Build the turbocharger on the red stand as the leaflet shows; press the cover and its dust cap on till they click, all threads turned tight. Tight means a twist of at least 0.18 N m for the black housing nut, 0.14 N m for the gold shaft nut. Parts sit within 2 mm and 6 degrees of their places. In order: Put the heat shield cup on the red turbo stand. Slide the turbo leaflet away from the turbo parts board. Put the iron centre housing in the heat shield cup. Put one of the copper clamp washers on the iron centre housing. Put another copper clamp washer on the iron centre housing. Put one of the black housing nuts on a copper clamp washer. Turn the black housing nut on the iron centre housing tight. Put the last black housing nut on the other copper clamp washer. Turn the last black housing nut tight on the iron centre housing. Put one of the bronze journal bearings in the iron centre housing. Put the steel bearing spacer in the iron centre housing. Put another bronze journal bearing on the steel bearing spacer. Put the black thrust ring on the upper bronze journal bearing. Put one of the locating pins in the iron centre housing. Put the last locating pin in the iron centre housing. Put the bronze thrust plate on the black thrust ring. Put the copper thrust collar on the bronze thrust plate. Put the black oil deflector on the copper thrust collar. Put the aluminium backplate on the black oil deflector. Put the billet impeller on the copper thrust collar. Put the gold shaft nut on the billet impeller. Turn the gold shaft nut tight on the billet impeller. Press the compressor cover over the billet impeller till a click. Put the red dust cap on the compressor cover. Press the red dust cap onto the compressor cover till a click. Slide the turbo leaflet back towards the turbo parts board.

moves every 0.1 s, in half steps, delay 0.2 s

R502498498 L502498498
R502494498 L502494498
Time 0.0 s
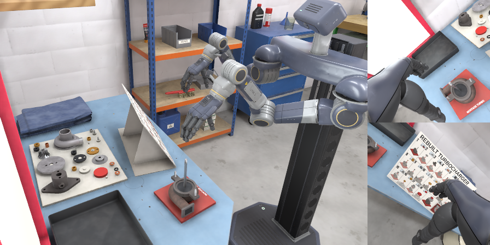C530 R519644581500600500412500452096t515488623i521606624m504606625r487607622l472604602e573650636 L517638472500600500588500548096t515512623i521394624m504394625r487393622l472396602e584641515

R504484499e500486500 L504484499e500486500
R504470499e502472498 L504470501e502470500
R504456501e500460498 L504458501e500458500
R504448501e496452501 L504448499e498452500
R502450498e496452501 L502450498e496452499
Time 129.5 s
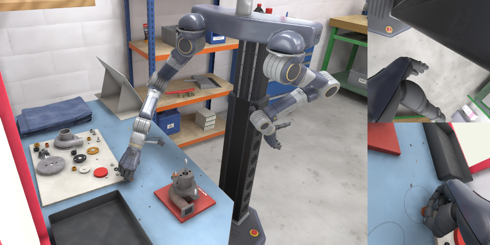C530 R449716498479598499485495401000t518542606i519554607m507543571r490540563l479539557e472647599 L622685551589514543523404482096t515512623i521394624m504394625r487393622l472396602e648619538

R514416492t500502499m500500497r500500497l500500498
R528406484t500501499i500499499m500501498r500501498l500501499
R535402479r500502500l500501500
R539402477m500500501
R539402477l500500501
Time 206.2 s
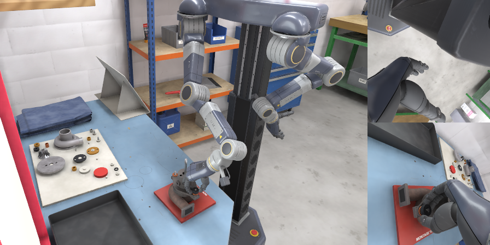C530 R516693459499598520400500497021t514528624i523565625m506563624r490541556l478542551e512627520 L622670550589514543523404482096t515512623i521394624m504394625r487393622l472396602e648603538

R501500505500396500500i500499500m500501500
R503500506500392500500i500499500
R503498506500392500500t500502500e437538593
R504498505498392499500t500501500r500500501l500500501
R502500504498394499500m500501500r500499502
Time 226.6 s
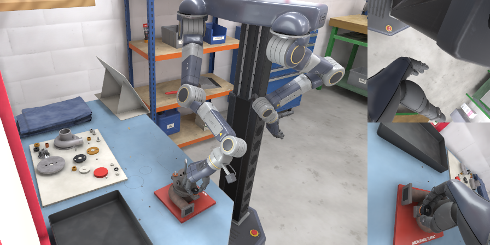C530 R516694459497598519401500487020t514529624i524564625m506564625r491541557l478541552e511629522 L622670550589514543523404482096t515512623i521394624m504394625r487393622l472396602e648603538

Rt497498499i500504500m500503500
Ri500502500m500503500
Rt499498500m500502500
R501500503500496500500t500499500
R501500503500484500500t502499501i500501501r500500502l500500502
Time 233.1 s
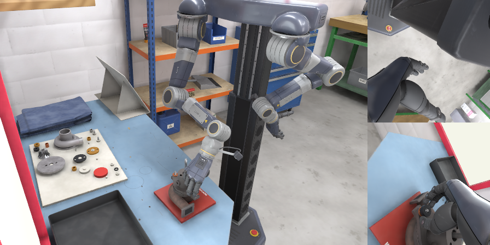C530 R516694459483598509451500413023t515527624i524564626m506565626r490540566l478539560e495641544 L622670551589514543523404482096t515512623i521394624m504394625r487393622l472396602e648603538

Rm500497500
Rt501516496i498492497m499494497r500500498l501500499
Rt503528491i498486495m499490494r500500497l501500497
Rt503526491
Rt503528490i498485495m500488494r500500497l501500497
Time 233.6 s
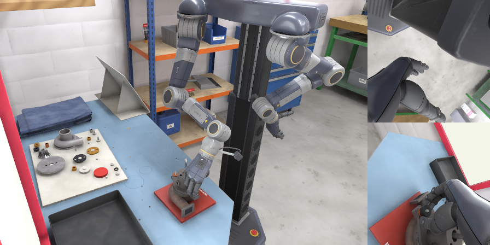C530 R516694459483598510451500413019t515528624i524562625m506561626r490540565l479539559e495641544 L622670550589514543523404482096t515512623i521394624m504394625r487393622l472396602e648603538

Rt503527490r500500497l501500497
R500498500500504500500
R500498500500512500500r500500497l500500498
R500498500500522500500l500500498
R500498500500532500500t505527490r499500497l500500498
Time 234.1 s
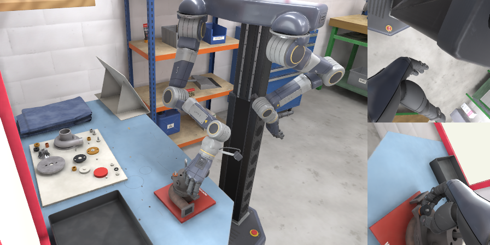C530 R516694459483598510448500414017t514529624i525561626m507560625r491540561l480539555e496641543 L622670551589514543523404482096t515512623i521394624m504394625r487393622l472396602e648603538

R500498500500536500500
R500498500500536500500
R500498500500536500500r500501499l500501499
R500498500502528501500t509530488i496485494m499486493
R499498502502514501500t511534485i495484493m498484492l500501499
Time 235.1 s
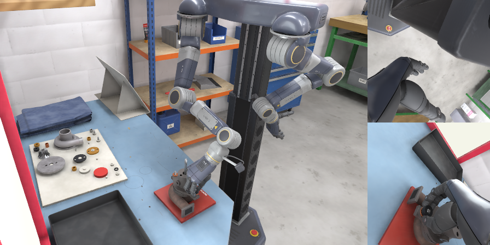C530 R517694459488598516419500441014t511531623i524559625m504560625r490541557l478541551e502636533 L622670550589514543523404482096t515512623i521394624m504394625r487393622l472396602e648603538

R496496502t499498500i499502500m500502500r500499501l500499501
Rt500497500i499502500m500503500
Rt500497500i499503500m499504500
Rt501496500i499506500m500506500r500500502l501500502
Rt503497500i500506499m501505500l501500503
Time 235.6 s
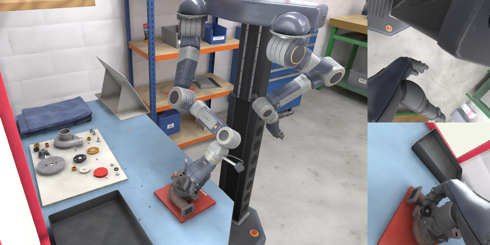C530 R516694459488598516419500442022t511526624i524563626m505564625r490540557l478541552e502636533 L622670550589514543523404482096t515512623i521394624m504394625r487393622l472396602e648603538

Rt503499500r500500504l500499503
Rt503501500i500501500r500500504l500499505
Rm501500500
R502500501498498499500r500500502l501499504
R501500503498494499500r500500502l501500502
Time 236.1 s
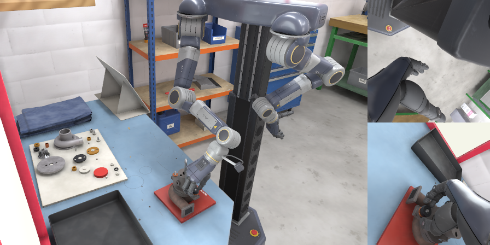C530 R516694459488598516419500442029t514525624i524569625m506568625r490540562l478539557e502636533 L622670550589514543523404482096t515512623i521394624m504394625r487393622l472396602e648603538

R501500503500482500500
R500498504500464500500r500500502
R500498504500452500500r500500502
R500498504500450500500
R501498503499460502500e478512534
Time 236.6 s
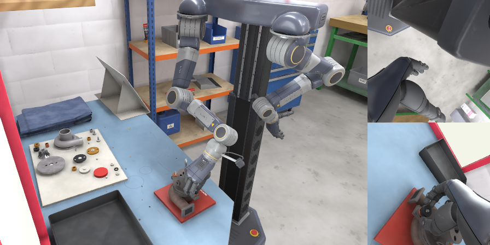C530 R516694459485598513436500423028t514525624i524568625m506568625r491540565l479539559e498639540 L622670550589514543523404482096t515512623i521394624m504394625r487393622l472396602e648603538

hold
hold
hold
Rt501503501i500495500m500495500
R501502503
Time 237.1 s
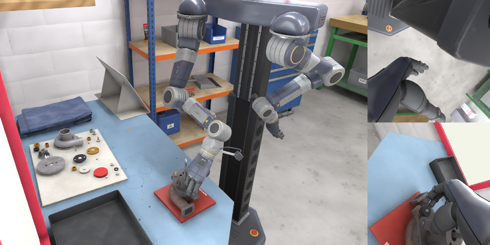C530 R516694459482598510450500413028t514525624i524568625m506568625r491540566l479539559e495641544 L622670550589514543523404482096t515512623i521394624m504394625r487393622l472396602e648603538

Rt501504500i500495500m500495500
Rt500506500i500495500m500495500
Rt500501500i500499500m500495500
Rt500507498i499496499m500497499
R499500502501498498500t502522492i498489496m499491495r500500498l500500498
Rt504536484i497483493m499485491r500500497
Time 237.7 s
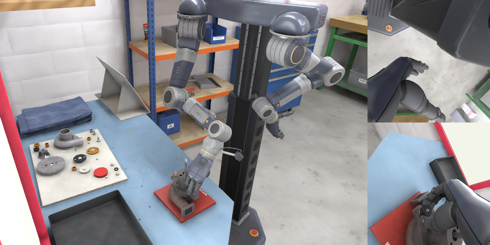C530 R516694459482598510450500413020t515527625i524563626m506562626r491540566l479539559e495641544 L622670551589514543523404482096t515512623i521394624m504394625r487393622l472396602e648603538

Rt505538482i497481492m499483491l501500497
Rt504537483i497481492m499482491r500500497
R499498502499504502500r500500497l501500498
R497498501500508500500l500500498
R497498501500518500500i498480492r499500497l500500498
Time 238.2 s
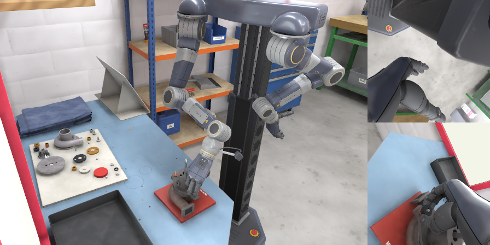C530 R517694459483598510451500413016t516530624i523562625m504561625r491540562l480539556e495641544 L622670551589514543523404482096t515512623i521394624m504394625r487393622l472396602e648603538

R498498499500528500500
R498498499500534500500t503536483m502486493r500501497l500501498
R498498499500536500500
R498498499500536500500
R498498499500534500500t507536483i495482493r499501498l500501498
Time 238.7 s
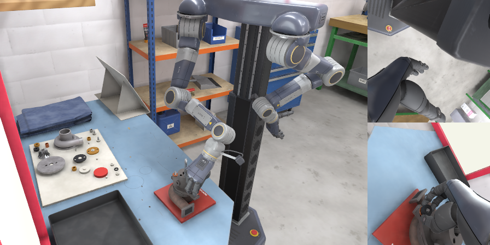C530 R517694459486598514432500427014t513531624i525560625m504559624r490540558l479540553e499639537 L622670551589514543523404482096t515512623i521394624m504394625r487393622l472396602e648603538

R497498501500522500500
R499498502t511537483i495484493m501484492r499501499
hold
Rt513537483r500502499l500501500
hold
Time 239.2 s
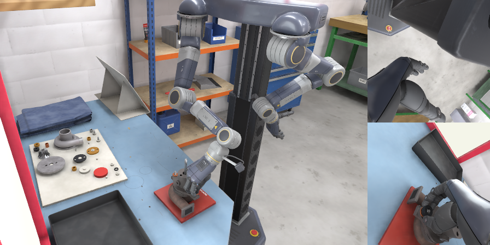C530 R517694459488598516419500442014t509531624i524559625m505561625r490542556l478541551e502637533 L622670550589514543523404482096t515512623i521394624m504394625r487393622l472396602e648603538

hold
hold
R500496504t513537482i497482493
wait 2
R499498502
Rt512537482i494481491
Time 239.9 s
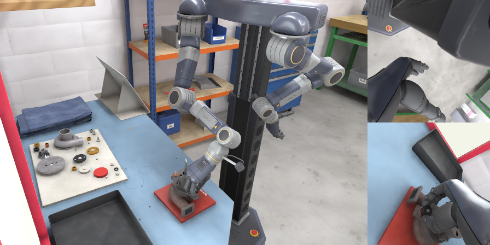C530 R517694459489598516419500441014t512531624i526560625m506561625r490543556l478542551e502637533 L622670550589514543523404482096t515512623i521394624m504394625r487393622l472396602e648603538

Rt507520493i497490496m499491496
Rt500501500i501500500m500499500
Rt500499500i501501500m500501500
Rt500498500i500503500m501503500
Rt501497500i500504500m500504500
Rt502494500i500508500m500508500r500499502l500499501
Rt503494500i499509500m500508500r500496503l501498505
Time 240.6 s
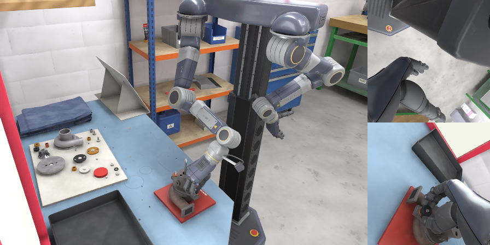C530 R516694459489598516419500441020t511528624i526562625m506563625r490543556l478542551e502637533 L622670551589514543523404482096t515512623i521394624m504394625r487393622l472396602e648603538

Rt502496500i498506500m500505500r500499505l500498503
Rt502499500m500501500r500499504l501498505
Rr500501505l501499504
Ri499500500r500499505l501499504
hold
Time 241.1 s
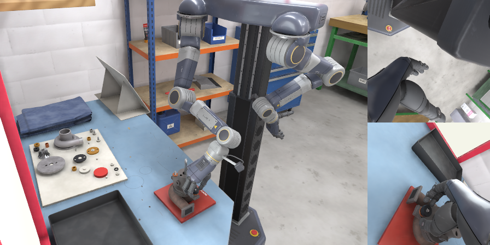C530 R517694459489598516419500442034t514522624i524571625m506571625r490541561l478539556e502637533 L622670550589514543523404482096t515512623i521394624m504394625r487393622l472396602e648603538

Rr500500502
Rr500500501l500500501
Rr500500501
Rt500502500i500499500m500499500
R501498503t501513497i499494499m500494498r500500499l500500499
Rt500503500i500499500m500499500r499500500l501500500
Rt501513497i499493499m500493498r500500498l500501498
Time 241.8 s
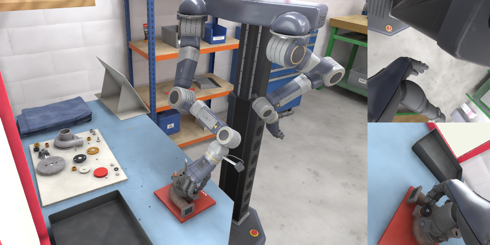C530 R517694459489598516419500442029t515526624i523570625m506569625r490540566l478539560e502637533 L622670550589514543523404482096t515512623i521394624m504394625r487393622l472396602e648603538

R499498502500498500500t502521494i499490498m500490497r500500497l501500497
R499500502500494500500t502519494l501500497
R497500501499482502500t500493502i501504501m500505502r500500502l500500502
R499498502500464500500t499491502i501505501m500507502r500500502l500500502
R499498502500452500500t499491502i501505501m500507502r500500502
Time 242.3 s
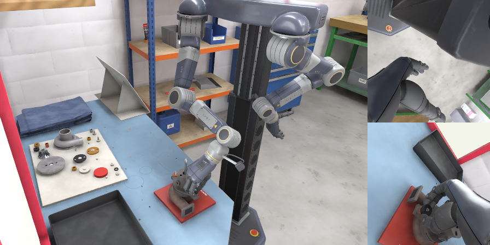C530 R517694459487598515423500436019t516530623i523565625m506564624r490540563l479539557e501637535 L622670551589514543523404482096t515512623i521394624m504394625r487393622l472396602e648603538

R500500504500450500500t499496501i500502501m500503501r500500501l500500501
R500498504498460499500t500501500i500499500m500499500e477512535
R501498503
R502498501500496500500t500502499
R502500501
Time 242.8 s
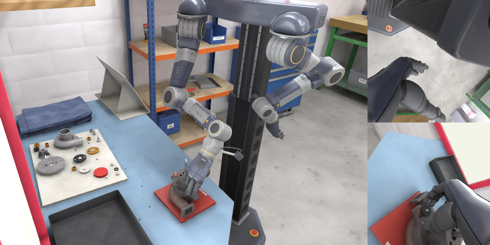C530 R516693459483598510450500413030t515524625i524569626m506569626r490540566l478539559e495641544 L622670551589514543523404482096t515512623i521394624m504394625r487393622l472396602e648603538

hold
hold
hold
R497502501
hold
hold
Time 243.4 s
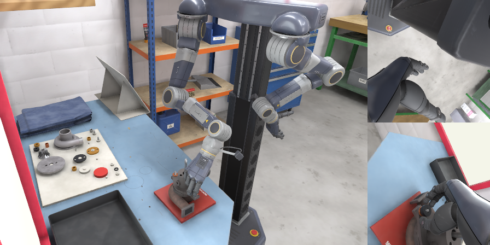C530 R517694459483598510451500413029t515525624i524568626m506569625r490540566l478539560e495641544 L622670551589514543523404482096t515512623i521394624m504394625r487393622l472396602e648603538

hold
Rt500504500i500494500m500495500
R501500503
Rt500504500i500494500m500495500
R499500502t500499500i500494500m500495500
Ri500499500m500495500
Rt500502499i499498499m500499499
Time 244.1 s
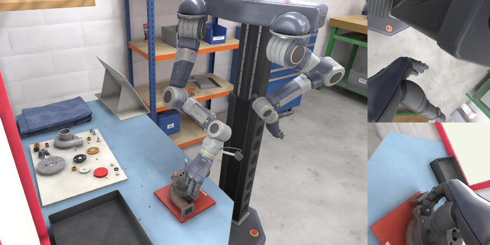C530 R517694459483598510451500413021t515528624i524563626m506564626r490540566l478539560e495641544 L622670551589514543523404482096t515512623i521394624m504394625r487393622l472396602e648603538

Rt501518496i498492497m500494497r500500499l501500499
Rt503530490i497485495m499489494r500500497l501500497
Ri498485495m499488495
Ri498484495m499487495r500500497l501500497
Rt503527489i498484494m500486494r500500497l501500497
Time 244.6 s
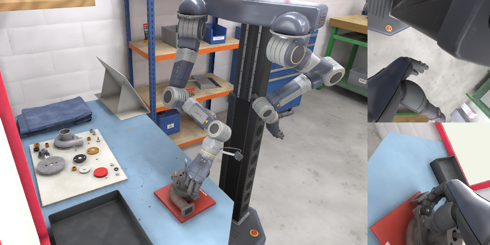C530 R517694459483598510451500413017t515530624i523562626m506562625r490540564l479539558e495641544 L622670551589514543523404482096t515512623i521394624m504394625r487393622l472396602e648603538

R499500502500504500500t502528489i497484494
R499500502500512500500t502529489r500500497l500500498
R500500500500524500500t502531487i496483493m499485493r500501497l500500498
R500500500500532500500t503532486
R497500501500534500500t504533486m499484492r500501498l500501498
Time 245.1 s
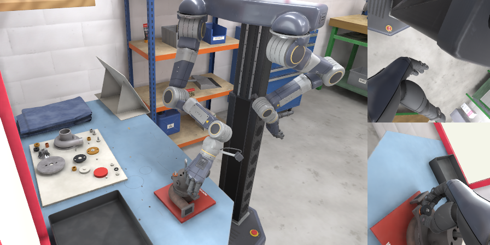C530 R516694459483598511445500417017t515530624i524561626m507562625r490540560l479539554e497640541 L622670551589514543523404482096t515512623i521394624m504394625r487393622l472396602e648603538

R497500501500536500500t506533486
R497500501500538500500t508537483i497482493m499482491r500501498
R496500502500528500500t510538482m499481490l500501499
R498498503500514500500t512538482r499501499
Rr499502499l500501499
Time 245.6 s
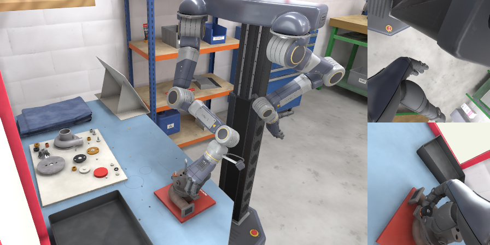C530 R517694459488598515421500439015t509530624i524559625m506562625r490541557l479540552e502637533 L622670550589514543523404482096t515512623i521394624m504394625r487393622l472396602e648603538

hold
Rt514538482m495480490l500501500
Rt508520494i498492497m497489496
Rt500499500i500499500m501500500r500499500l500499500
Rt500498500i500501500m503502500l500499500
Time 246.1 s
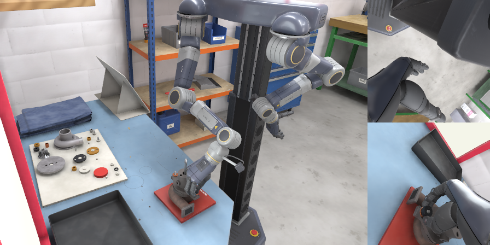C530 R517694459488598516419500442015t509530624i524559625m507562625r490543556l478542551e502636533 L622670550589514543523404482096t515512623i521394624m504394625r487393622l472396602e648603538

Rt500497500i500503500m501503500
Rt500497500i499504500m501503500
Rt502494500i500508500m500507500r500499502l501500501
Rt504495500i500510500m499505500r500499503l501499503
Ri499507500m497503500r500499507l501498504
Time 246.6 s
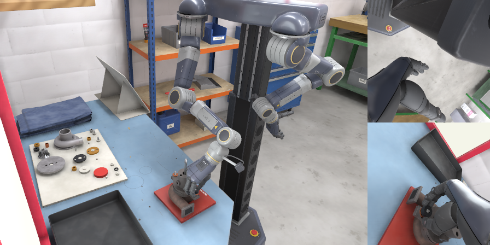C530 R516694459488598516419500442024t509526624i524563625m510567626r490542556l478541551e502636533 L622670550589514543523404482096t515512623i521394624m504394625r487393622l472396602e648603538

Rt503500500i499503500r500499506l501499506
Rt502501500l500500504
Rr500500502l500500502
Rt501500500r500500502l500500502
Rr500500502
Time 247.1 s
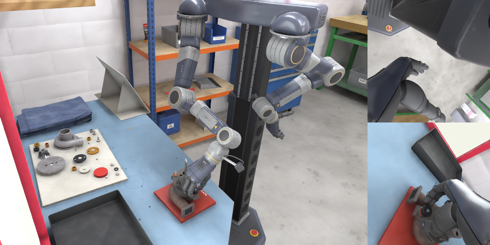C530 R517694459488598516419500442033t514523624i524571625m507571626r490540564l478539558e502636533 L622670550589514543523404482096t515512623i521394624m504394625r487393622l472396602e648603538

Rr500500502
Rl501500501
Rt501498500i500502500m499502499
hold
R499484502i500501500
R499458502m500501500
R483438502
R454430499
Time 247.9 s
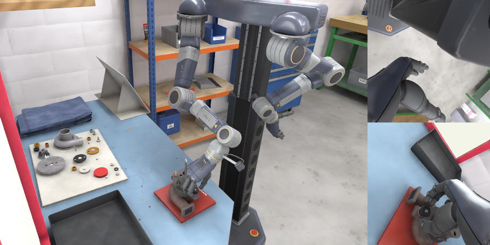C530 R516690459488598516419500442037t515521624i524573625m506573625r490540566l479539559e501636533 L622670550589514543523404482096t515512623i521394624m504394625r487393622l472396602e648603538

R429430495500502500500
R416432493498504499500
R412436492498504499500e459490504
R411438494500504500500e459486499
R411438494499504502500e463486497
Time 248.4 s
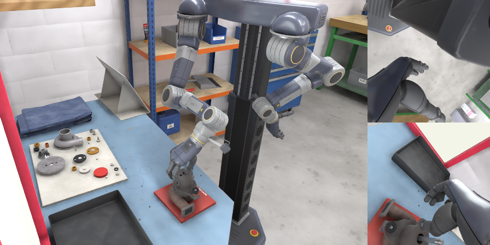C530 R498671457490598515417500444037t515521624i524573625m506573625r490540566l479539559e492635534 L622670551589513543523404482096t515512623i521394624m504394625r487393622l472396602e648603538

R412438492497504501500
R412438492497504501500
R412438495500504500500
R409442500500504500500
R405448507497504501500
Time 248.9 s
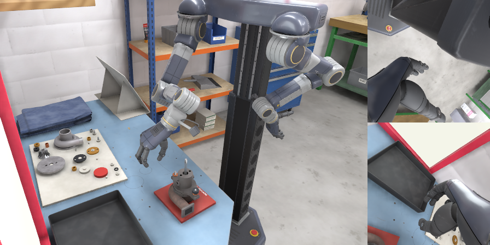C530 R473654455490598515415499447037t515521624i524573625m506573625r490540566l479539559e482630533 L622670550589514543523404482096t515512623i521394624m504394625r487393622l472396602e648603538

R405460521496510500500
R403472536493516500500
R403484547491520499500e470504536
R407494557491522499500e474506540
R408498558493522500500e481510540
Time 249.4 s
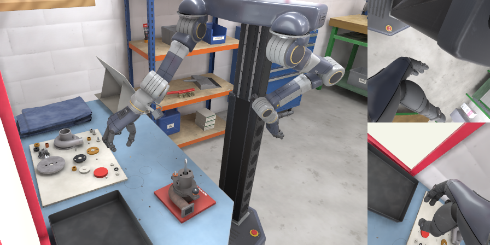C530 R446644461492599511410498457037t515521624i524573625m506573625r490540566l479539559e473628538 L622670550589513543523404482096t515512623i521394624m504394625r487393622l472396602e648603538

R410498559493520500500e483510537
R410498559491520499500e484506535
R407498559491522499500e484502532
R407500559493522500500
R410500559494520499500
